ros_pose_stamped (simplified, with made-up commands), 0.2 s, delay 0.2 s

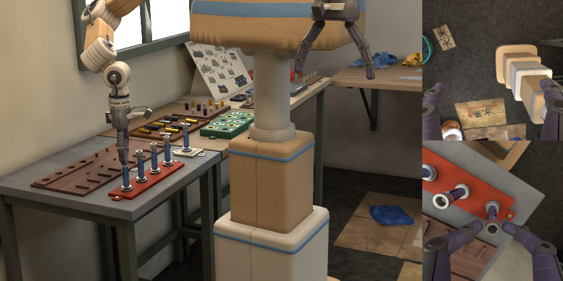R 205 -360 100, 0 0 -100, 84 54 0, 26, tips 0 -22 146, 0 21 146. L 294 285 415, 0 0 -100, 0 -100 0, 126, tips 0 75 146, 0 -74 147. Base. Camera 1383 713 641, -79 -53 -30, -54 84 -3
right_pose: {position: {x: 0.2049, y: -0.3602, z: 0.1003}, orientation: {x: -0.479, y: -0.878, z: 0.000, w: 0.002}}
right_gripper: {position: 0.0257}
right_thumb: {thumb_x: 0.0000, thumb_y: -0.0217, thumb_z: 0.1455}
right_index: {index_x: 0.0000, index_y: 0.0206, index_z: 0.1462}
left_pose: {position: {x: 0.2939, y: 0.2852, z: 0.4146}, orientation: {x: 1.000, y: 0.000, z: -0.001, w: 0.000}}
left_gripper: {position: 0.1261}
left_thumb: {thumb_x: 0.0000, thumb_y: 0.0746, thumb_z: 0.1460}
left_index: {index_x: 0.0000, index_y: -0.0740, index_z: 0.1466}
base: {forward: 0.0000, left: 0.0000, turn_left: 0.000}

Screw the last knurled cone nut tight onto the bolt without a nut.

right_pose: {position: {x: 0.2047, y: -0.3600, z: 0.1010}, orientation: {x: -0.055, y: -0.998, z: 0.000, w: 0.002}}
right_gripper: {position: 0.0255}
right_index: {index_x: 0.0000, index_y: 0.0208, index_z: 0.1462}
left_pose: {position: {x: 0.2938, y: 0.2850, z: 0.4147}, orientation: {x: 1.000, y: 0.000, z: 0.000, w: 0.000}}
